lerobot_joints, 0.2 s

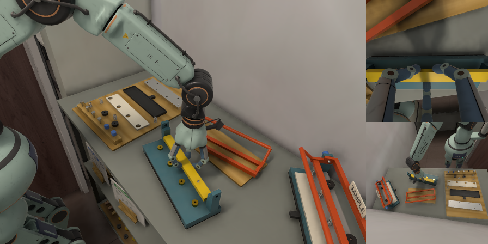R joints 42 49 77 3 53 90, 428 -402 61, -5 2 -100, -69 -72 2, 33, tips 0 -24 146, 20 10 145, -23 13 146. Torso joints 304. Base. Camera 86 -763 614, 51 58 -63, 76 -65 3
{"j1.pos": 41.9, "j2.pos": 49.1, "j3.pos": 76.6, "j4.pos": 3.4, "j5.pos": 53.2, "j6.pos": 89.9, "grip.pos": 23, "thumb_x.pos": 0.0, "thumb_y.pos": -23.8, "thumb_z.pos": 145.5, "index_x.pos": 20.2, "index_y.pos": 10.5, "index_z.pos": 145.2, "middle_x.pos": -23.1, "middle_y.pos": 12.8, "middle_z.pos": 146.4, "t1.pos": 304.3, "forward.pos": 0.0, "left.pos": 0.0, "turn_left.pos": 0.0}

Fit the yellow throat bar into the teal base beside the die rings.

{"j1.pos": 41.8, "j2.pos": 50.2, "j3.pos": 76.6, "j4.pos": 3.5, "j5.pos": 52.2, "j6.pos": 89.9, "grip.pos": 13, "thumb_x.pos": 0.0, "thumb_y.pos": -16.1, "thumb_z.pos": 142.6, "index_x.pos": 9.6, "index_y.pos": 7.4, "index_z.pos": 141.2, "middle_x.pos": -9.3, "middle_y.pos": 4.2, "middle_z.pos": 140.1, "t1.pos": 304.4, "forward.pos": 0.0, "left.pos": -0.1, "turn_left.pos": 0.0}
